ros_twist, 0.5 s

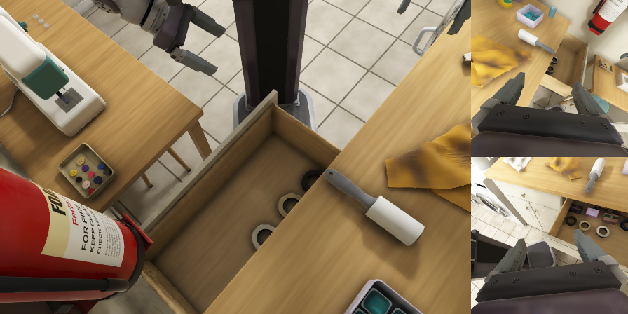R 263 -153 1087, 14 74 -66, 98 -19 -1, 94. L 270 277 1117, 66 -49 -56, -49 -86 18, 94. Camera 750 -66 1623, -40 -9 -91, 4 99 -11

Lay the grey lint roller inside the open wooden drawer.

right_twist: {linear: {x: 0.002, y: -0.001, z: -0.105}, angular: {x: 0.00, y: 0.00, z: 0.00}}
right_gripper: {position: 0.094}
left_twist: {linear: {x: 0.003, y: 0.001, z: -0.106}, angular: {x: 0.00, y: 0.00, z: 0.00}}
left_gripper: {position: 0.094}
